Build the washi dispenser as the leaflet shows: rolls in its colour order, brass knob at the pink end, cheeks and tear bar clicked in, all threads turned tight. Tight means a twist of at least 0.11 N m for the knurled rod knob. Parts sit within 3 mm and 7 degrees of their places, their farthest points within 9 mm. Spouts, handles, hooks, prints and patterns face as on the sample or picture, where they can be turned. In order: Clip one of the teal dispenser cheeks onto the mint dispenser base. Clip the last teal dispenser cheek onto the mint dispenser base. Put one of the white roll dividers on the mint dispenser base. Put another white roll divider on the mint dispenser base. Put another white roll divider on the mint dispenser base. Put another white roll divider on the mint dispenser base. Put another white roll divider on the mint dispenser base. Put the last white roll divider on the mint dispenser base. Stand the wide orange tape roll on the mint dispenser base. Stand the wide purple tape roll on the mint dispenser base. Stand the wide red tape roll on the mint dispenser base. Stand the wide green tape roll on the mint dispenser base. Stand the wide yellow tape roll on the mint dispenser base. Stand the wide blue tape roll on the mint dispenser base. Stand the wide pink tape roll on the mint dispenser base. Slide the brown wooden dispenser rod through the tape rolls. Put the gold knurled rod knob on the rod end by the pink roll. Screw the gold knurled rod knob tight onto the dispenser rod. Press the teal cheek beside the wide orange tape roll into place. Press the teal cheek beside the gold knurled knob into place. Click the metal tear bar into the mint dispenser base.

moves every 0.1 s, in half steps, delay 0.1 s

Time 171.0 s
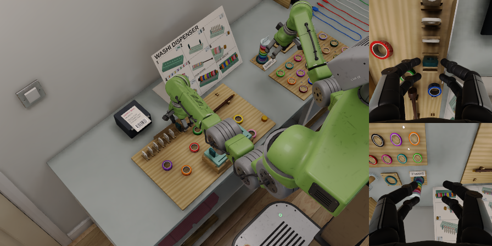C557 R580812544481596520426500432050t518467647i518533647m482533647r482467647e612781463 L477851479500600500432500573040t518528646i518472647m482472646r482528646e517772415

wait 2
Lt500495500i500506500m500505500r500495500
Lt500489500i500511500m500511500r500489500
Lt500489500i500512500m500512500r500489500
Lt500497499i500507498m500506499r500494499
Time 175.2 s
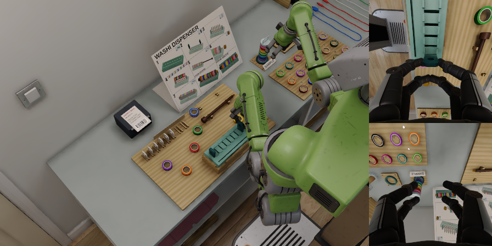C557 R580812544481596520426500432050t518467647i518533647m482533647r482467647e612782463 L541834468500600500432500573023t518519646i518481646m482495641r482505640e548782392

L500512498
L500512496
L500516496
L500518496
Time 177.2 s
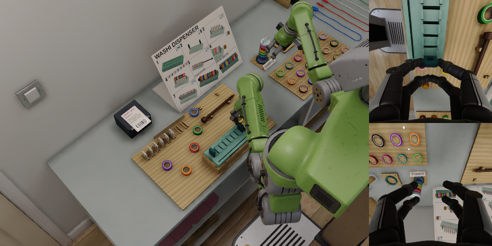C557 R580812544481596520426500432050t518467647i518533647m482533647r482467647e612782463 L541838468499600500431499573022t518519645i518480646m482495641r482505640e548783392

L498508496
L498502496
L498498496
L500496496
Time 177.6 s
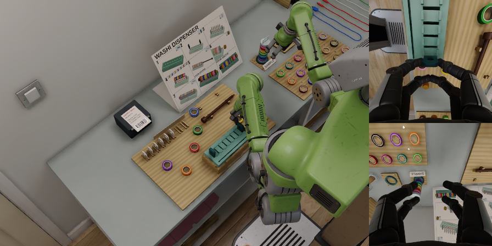C557 R580813544481596520426500432050t518467647i518533647m482533647r482467647e612782463 L541837468500600499431500573022t518519645i518480646m482495641r482505640e548783392

L500496496
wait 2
Lt500481492i500529487m500517490r500483490
Lt500499500i500501500m500501500r500499500
Lt500501500i500499500m500499500r500501500
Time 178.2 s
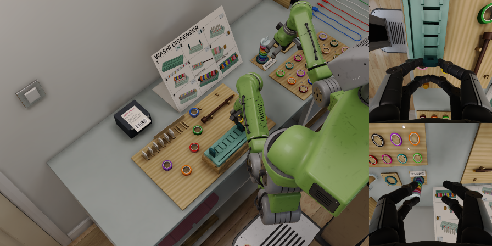C557 R580812544481596520426500432050t518467647i518533647m482533647r482467647e612782463 L541837468500600500432500573023t518519645i518480646m482495641r482505640e548783392

Lt500501500i500499500m500499500r500501500
Lt500501499i500499499m500499499r500501499
Lt500502500i500499500m500499500r500501500
Lt500505500i500496500m500488503r500511503
Lt500505501m500486504r500514504
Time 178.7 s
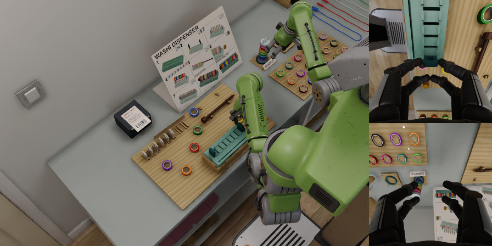C557 R580812544481596520426500432050t518467647i518533647m482533647r482467647e612782463 L541837468500600500432500573030t518522646i518477646m482492641r482508641e548783392

Lt500503501i500498500m500486504r500514504
Lt500500501m500491502r500509502
Lt500499500m500495501r500505501
Lm500497501r500503501
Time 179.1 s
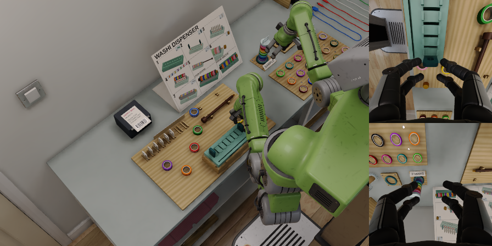C557 R580812544481596520426500432050t518467647i518533647m482533647r482467647e612782463 L541837468500600500432500573037t518527647i518474647m482477646r482522645e548783392

Lr500502501
hold
L500488496
L500470496
L496450498
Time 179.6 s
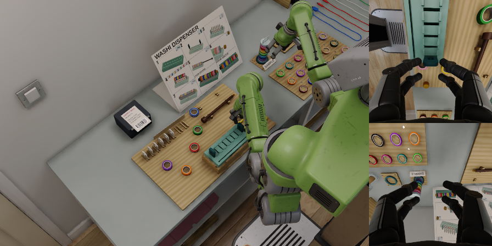C557 R580812544481596520426500432050t518467647i518533647m482533647r482467647e612782463 L541836468500600500432500573036t518526646i518474647m482474647r482526647e548783392

L492438499
L466448500
L426472501
L392496501
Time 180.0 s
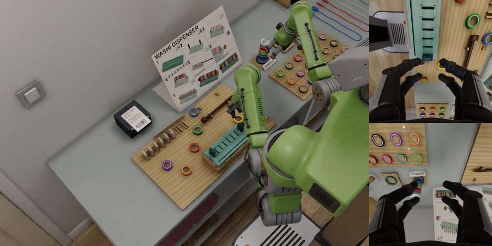C557 R580812544481596520426500432050t518467647i518533647m482533647r482467647e612782463 L536825468500600500432500573036t518526646i518474647m482474647r482526647e547778393

L376512502
L374524504
L374530504
L376532502
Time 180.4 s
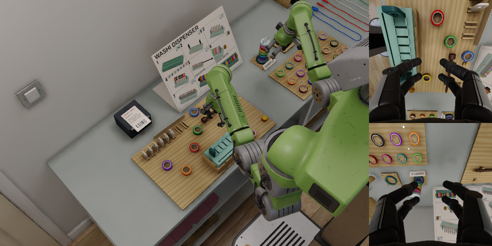C557 R580812544481596520426500432050t518467647i518533647m482533647r482467647e612782463 L511828470501600499432501573036t518526646i518474647m482474647r482526647e538777397

L378534502
L378540502
L378544504
L392546503
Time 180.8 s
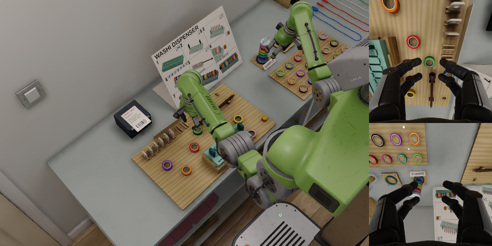C557 R580812544481596520426500432050t518467647i518533647m482533647r482467647e612782463 L486836471501600499432501573036t518526646i518474647m482474647r482526647e526775404

L414548502
L444546500
L474540500
L494532500
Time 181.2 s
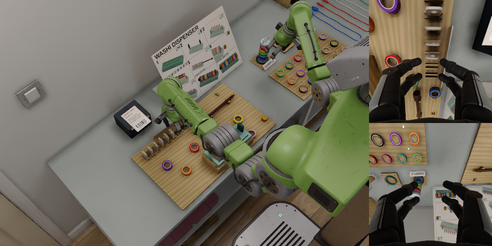C557 R580812544481596520426500432050t518467647i518533647m482533647r482467647e612782463 L469846472501600499432501573036t518526646i518474647m482474647r482526647e515773410

L502524498
L502516498
hold
hold
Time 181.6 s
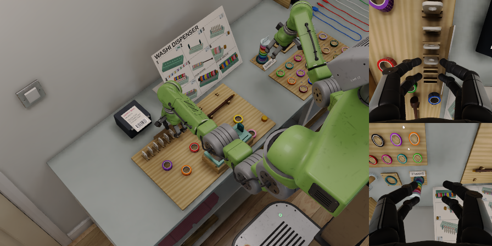C557 R580812544481596520426500432050t518467647i518533647m482533647r482467647e612782463 L469851472500600500432500573036t518526646i518474647m482474647r482526647e514774410

hold
hold
L502498498
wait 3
L502504498t500495500i500505500m500505500r500495500
L502506498
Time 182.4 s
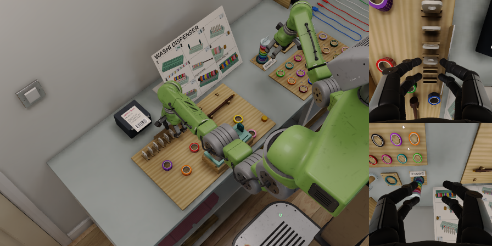C557 R580812544481596520426500432050t518467647i518533647m482533647r482467647e612782463 L469851472500600500432500573036t518526646i518474647m482474647r482526647e514774410

L502504498i500505500
Lt500492497i500512496m500512496r500489496
Lt500486495i500520492m500520492r500480492
Lt500485494i500521492m500519492r500481492
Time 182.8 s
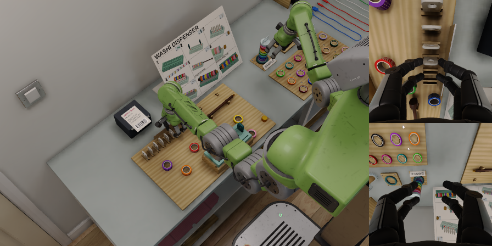C557 R580812544481596520426500432050t518467647i518533647m482533647r482467647e612782463 L470852472500600500431500573026t518521646i518479646m482481646r482519646e514774411

Lt500486495i500519493m500510496r500490496
L502496496t500490497i500514496m500500501r500500501
L504480494t500493498i500511497m500497502r500504502
L511462491t500494499i500508498m500494503r500506503
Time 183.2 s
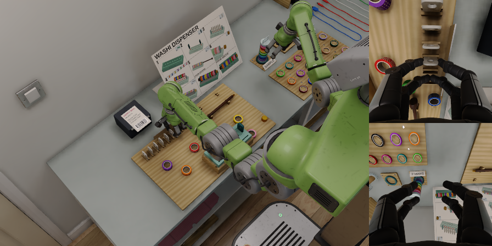C557 R580812544481596520426500432050t518467647i518533647m482533647r482467647e612782463 L470852472500600500432500573025t518520646i518479646m482493641r482507641e514774410

L536448475t500496499i500506499m500493503r500507503
L565440460t500496499i500504499m500494502r500506502
L586442444t500497499i500504499m500495501r500505501
L598448437t500498499i500503499m500496501r500504501
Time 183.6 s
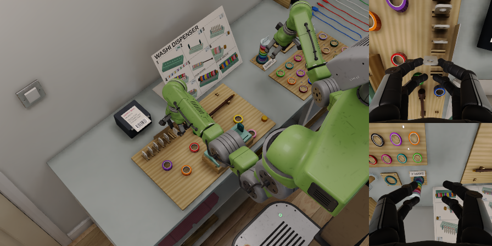C557 R580813544481596520426500432050t518467647i518533647m482533647r482467647e612782463 L476842468499600500432499573026t518521647i518479646m482487645r482514644e521777404

L606456435m500497501r500503501
L608462435
L606470435t500495499i500507498m500503499r500497499
Re498502502 L600480437t500493498i500510497m500506498r500494498e553492428
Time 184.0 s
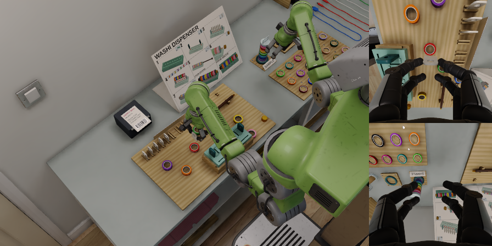C557 R580812544481596520426500432050t518467647i518533647m482533647r482467647e612782463 L497832455499600501432498573027t518521646i518478646m482483646r482517646e535781388

L583496448m500506498r500494498
L562514462t500495499i500508498m500502500r500498500
L535526478t500496499i500506499m500498501r500502501
L513526491t500497499i500505499m500496501r500504501
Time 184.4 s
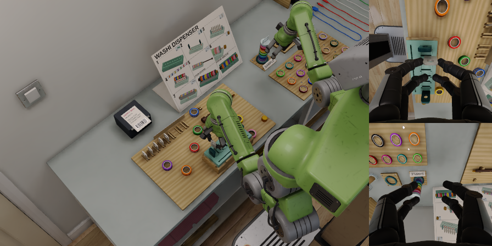C557 R580812544481596520426500432050t518467647i518533647m482533647r482467647e612782463 L514831445499600501431499573026t518520646i518479646m482488644r482512644e544781374

Li500504499m500496501r500504501
L500506498500500498500t500498499m500496501r500504501
Li500503499
Lt500498500r500502501
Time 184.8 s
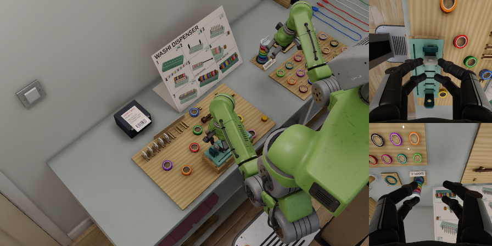C557 R580813544481596520426500432050t518467647i518533647m482533647r482467647e612782463 L516835444500600500432500573027t518521646i518478647m482484645r482516645e545783373

Lt500496499i500505499m500501500r500499500
Lt500494499i500508498m500504499r500496499
Lt500495498i500507498m500503499r500497499
Lt500497499i500505499m500501500r500499500
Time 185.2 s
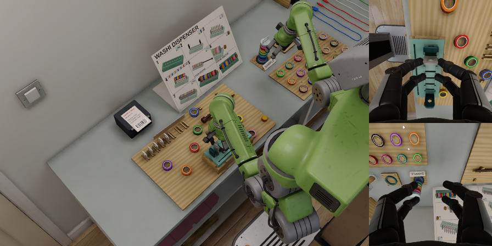C557 R580812544481596520426500432050t518467647i518533647m482533647r482467647e612782463 L516835444500600500432500573026t518521647i518478647m482484646r482517645e545783373

Lt500498499i500504499m500498500r500502500
L500500498i500503500m500497501r500503501
L498504498500500498500m500497501
L498508498t500498500i500503499
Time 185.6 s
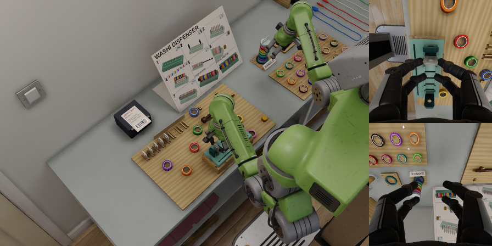C557 R580812544481596520426500432050t518467647i518533647m482533647r482467647e612782463 L516835444500600500432500573027t518521646i518478647m482484645r482517645e545783373

L500510498
L502510498m500499500r500501500
L500510498
Lt500499499i500502499r500501500
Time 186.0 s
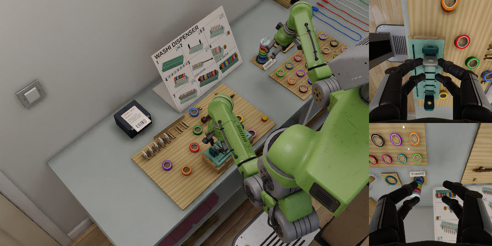C557 R580812544481596520426500432050t518467647i518533647m482533647r482467647e612782463 L516837444501600500432501573027t518521647i518478647m482482646r482518646e545784374

Lm500499500
hold
Lt500496499i500506499m500503499r500497499
Lm500504499r500496499
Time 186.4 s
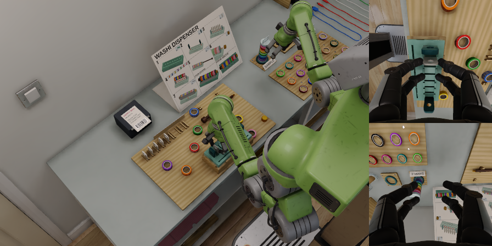C557 R580812544481596520426500432050t518467647i518533647m482533647r482467647e612782463 L515838444501600500432501573028t518521646i518478646m482481646r482519646e545784374

Lt500499500i500502500m500501500r500499500
Lt500501500i500499500m500497501r500503501
Lt500502500i500498500m500496501r500504501
Lt500503500i500497500m500496501r500504501
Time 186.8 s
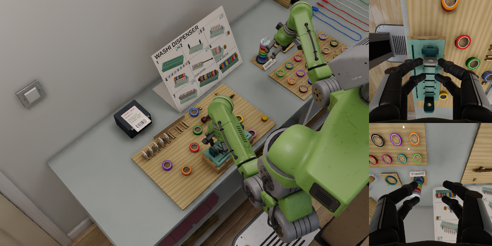C557 R580812544481596520426500432050t518467647i518533647m482533647r482467647e612782463 L515838444501600500431501573029t518522647i518477647m482482646r482518646e545784374

Lt500503500i500497500m500496500r500504500
Lt500503500i500497500m500494500r500506500
Li500499500
Lm500496500r500504500
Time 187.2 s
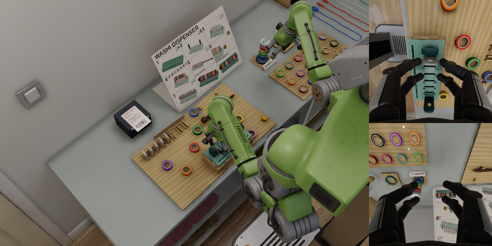C557 R580812544481596520426500432050t518467647i518533647m482533647r482467647e612782463 L515838444501600500432501573036t518526647i518474647m482476646r482524646e545784374

hold
L502496498
L500480498
L494462500
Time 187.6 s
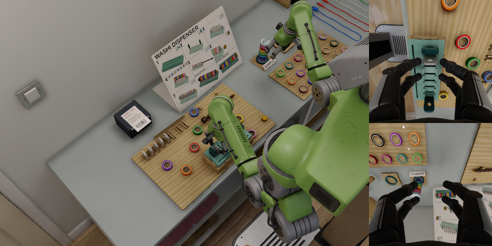C557 R580812544481596520426500432050t518467647i518533647m482533647r482467647e612782463 L516837444501600500432501573036t518526647i518474647m482474646r482526646e545784374

L461456513
L426464529
L397482543
L383502550
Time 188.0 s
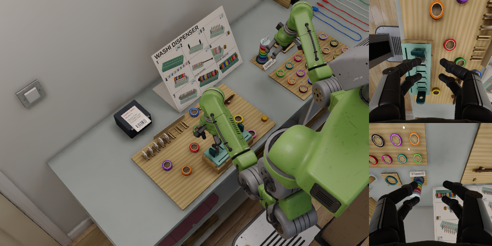C557 R580812544481596520426500432050t518467647i518533647m482533647r482467647e612782463 L506829448501600500432501573036t518526647i518474647m482474646r482526646e541780379

L375514553
L377520552502500504500
L383526550
L391534545
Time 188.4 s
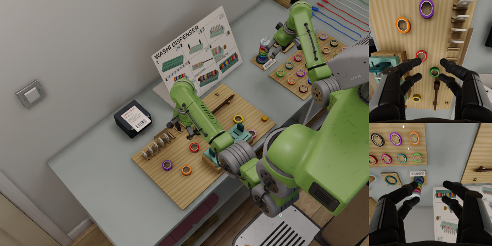C557 R580813545481596520426500432050t518467647i518533647m482533647r482467647e612782463 L481833460502600499432502573036t518526647i518474647m482474646r482526646e526776395

L414540534
L441542522
L471542510
L490536503
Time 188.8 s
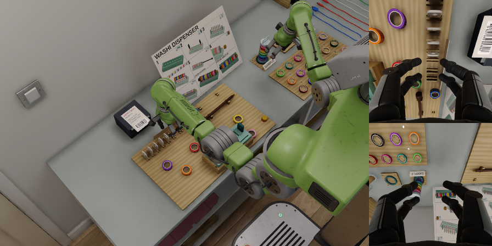C557 R580812544481596520426500432050t518467647i518533647m482533647r482467647e612782463 L464841467501600499432501573036t518526647i518474647m482474646r482526646e513771407

L502534500
L504532498
L502530498
L502526498
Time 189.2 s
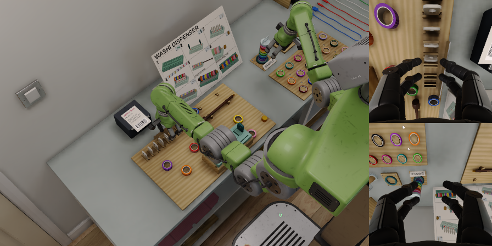C557 R580812544481596520426500432050t518467647i518533647m482533647r482467647e612782463 L464848467501600500432501573036t518526647i518474647m482474646r482526646e512773408

hold
L502504498
hold
hold
hold
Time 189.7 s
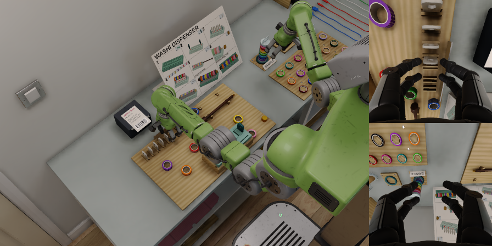C557 R580812544481596520426500432050t518467647i518533647m482533647r482467647e612782463 L464851467500600500431500573036t518526647i518474647m482474646r482526646e512774408

hold
L500502496t500497500i500503500m500502500r500498500
L500504496t500495500i500505500m500505500r500496500
L500504496t500495500i500505500r500496500
Lm500504500r500496500
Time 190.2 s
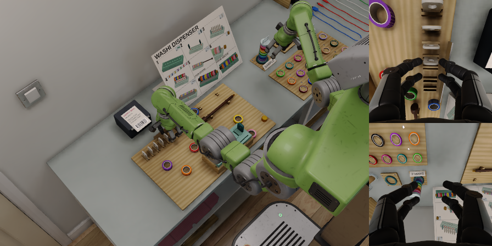C557 R580812544481596520426500432050t518467647i518533647m482533647r482467647e612782463 L464852467500600500431500573031t518523647i518476647m482475646r482525646e512774408

Lt500493497i500511496m500510497r500490497
Lt500485494i500523491m500520492r500479492
Lt500482493i500527488m500523490r500477490
L502494498t500485494i500522491m500512495r500488495
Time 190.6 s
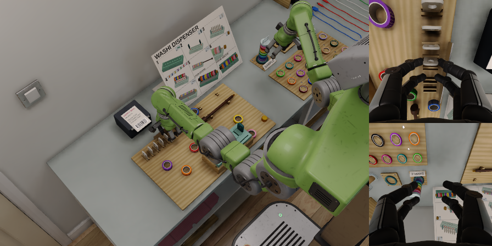C557 R580812544481596520426500432050t518467647i518533647m482533647r482467647e612782463 L464852467500600500431500573025t518520646i518479646m482487643r482513643e512774408

L504476496t500487496i500518494m500502501r500499501
L512456493t500490497i500514496m500497502r500503502
L533432486t500493499i500510498m500494503r500506503
L561418478t500494499i500508498m500493503r500507503
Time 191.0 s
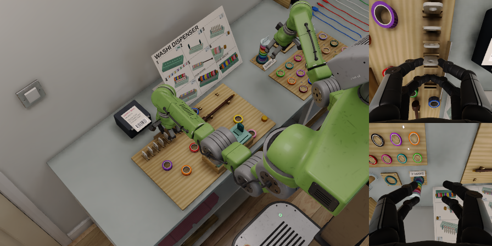C557 R580812544481596520426500432050t518467647i518533647m482533647r482467647e612782463 L465848467500600500431500573025t518520646i518479646m482493642r482507642e513774407

L586418470t500496498i500507498m500493502r500507502
L604426465t500496499i500505499m500494502r500506502
L616436460t500497499i500504499m500495501r500505501
L619446458m500496501r500504501
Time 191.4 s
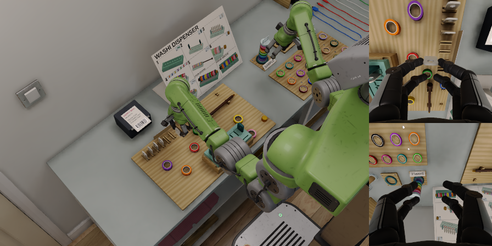C557 R580812544481596520426500432050t518467647i518533647m482533647r482467647e612782463 L480832461499600501432499573026t518521647i518479647m482485645r482515645e525776397

L621458458t500497499i500503499r500503501
L623470458t500498499m500498500
L614494460r500502500
L598516465t500497499i500504499r500501500
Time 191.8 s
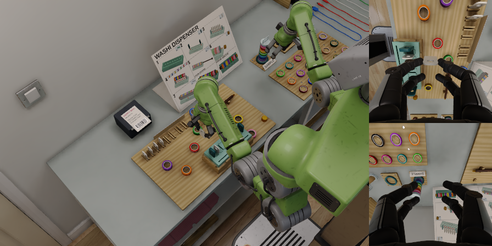C557 R580812544481596520426500432050t518467647i518533647m482533647r482467647e612782463 L505822453499600501431499573027t518521647i518478647m482481646r482519646e539777384

L565532476t500494499i500508498m500504499r500496499
L533540488t500491497i500513496m500509497r500490497
L512540495t500490497i500515495m500510497r500489497
L502536498t500493498i500512496m500504499r500496499
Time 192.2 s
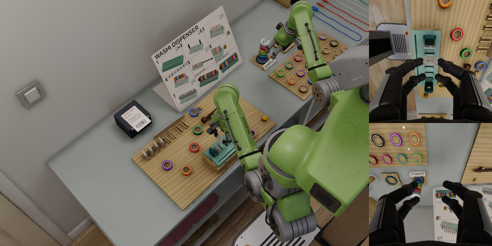C557 R580812544481596520426500432050t518467647i518533647m482533647r482467647e612782463 L520827448500600500431499573026t518520647i518479647m482485645r482516645e544782377

L500530498t500495498i500509497m500498501r500503501
L502522496t500496499i500507498m500495502r500506502
L502512496t500496499i500505499m500494502r500506502
Lt500497499i500504499m500495501r500505501
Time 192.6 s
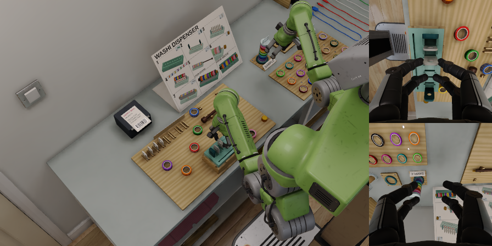C557 R580812544481596520426500432050t518467647i518533647m482533647r482467647e612782463 L520834448500600500431500573026t518521647i518479647m482487644r482514645e545785376

Lm500496501
Lt500497499i500503499m500497501r500503500
hold
Lt500496499i500506499m500501500r500499500
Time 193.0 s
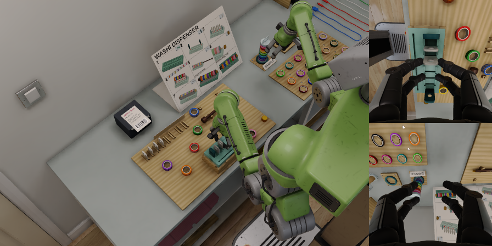C557 R580812544481596520426500432050t518467647i518533647m482533647r482467647e612782463 L520835448500600500431500573027t518521647i518478647m482482646r482519646e545785376

Lt500494498i500509497m500504498r500496499
Lt500493498i500510497m500505498r500494499
L500500498t500495498i500508497m500503499r500497499
L500504498t500495499i500507498m500500501r500501500
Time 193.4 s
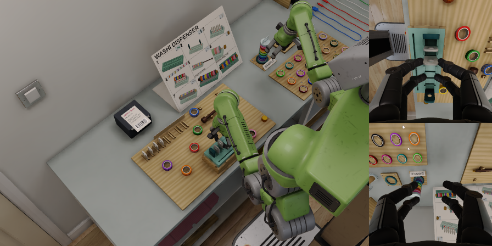C557 R580812544481596520426500432050t518467647i518533647m482533647r482467647e612782463 L520835448500600500431500573026t518521647i518479647m482485644r482515645e545785376

L500510498500500502500t500496499i500505499m500498501r500503501
L502512498t500497499i500504499m500497501r500503501
L502512498m500497501r500503501
L500510498t500498499i500504499
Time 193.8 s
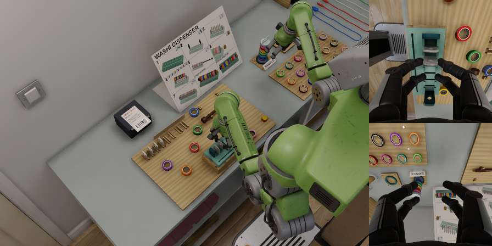C557 R580812544481596520426500432050t518467647i518533647m482533647r482467647e612782463 L520837448499600500432500573026t518521647i518478647m482483645r482518645e545786376

L500508498
L500504498t500496499i500506499m500501500r500499500
Lt500494499i500509498m500504499r500496499
Lt500493498i500510497m500505498r500494498
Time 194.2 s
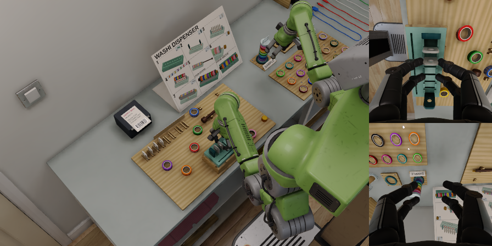C557 R580812544481596520426500432050t518467647i518533647m482533647r482467647e612782463 L520838448499600500432500573026t518521646i518479647m482482646r482519646e545787376

Lt500494498i500509497m500503499r500497499
Lt500496499i500506498m500499500r500501500
Lt500499500i500502500
Lt500501500i500499500
Lt500501500i500499500m500498501r500502501
Lt500502500i500498500m500497501r500503501
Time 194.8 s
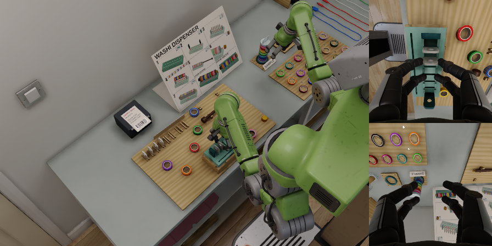C557 R580812544481596520426500432050t518467647i518533647m482533647r482467647e612782463 L520838448499600500431500573028t518521647i518478647m482484645r482516645e545787376

Lt500503500i500498500m500496501r500504501
Lt500504500i500496500m500493500r500506500
Lm500493501r500506501
Lm500494501r500505501
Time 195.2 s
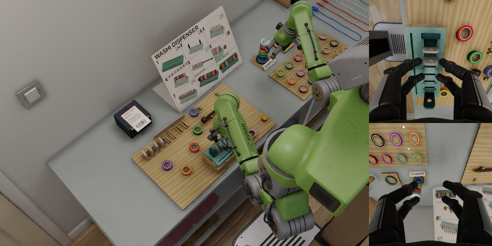C557 R580812544481596520426500432050t518467647i518533647m482533647r482467647e612782463 L520838448499600500432500573035t518526647i518474647m482479646r482521646e545787376

Lr500504501
L500496496i500500499m500498500
L500480496
L494464498
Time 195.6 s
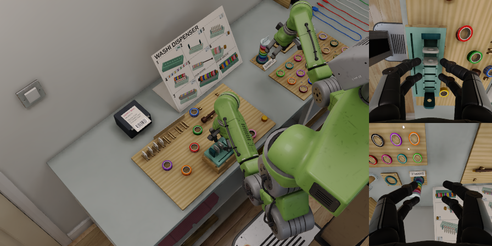C557 R580812544481596520426500432050t518467647i518533647m482533647r482467647e612782463 L520838448499600500432500573037t518526647i518473647m482474647r482526647e545786376

L466458506
L433464513
L401478519
L383496522
